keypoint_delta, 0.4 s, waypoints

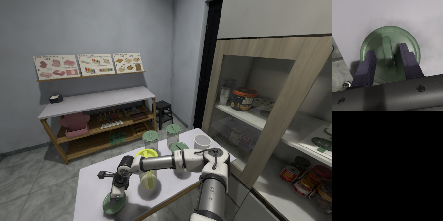R -264 655 316, -43 90 -11, -25 0 97, 38. Base. Head 14 29. Camera 1472, 0 48 88, 100 0 0

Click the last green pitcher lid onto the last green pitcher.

R500515500501500496499500504 B500500500
